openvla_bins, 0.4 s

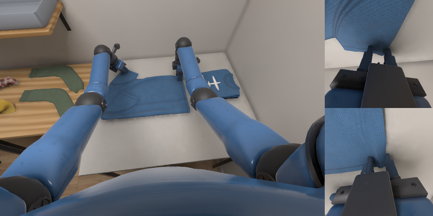R 103 -195 898, 0 49 87, -12 -87 48, 31. L -244 -242 919, 20 11 97, -88 -41 23, 32. Base. Camera 1483, 0 -49 -87

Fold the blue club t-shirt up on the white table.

128 128 129 128 128 128 74 128 128 128 129 129 128 76 128 128 128
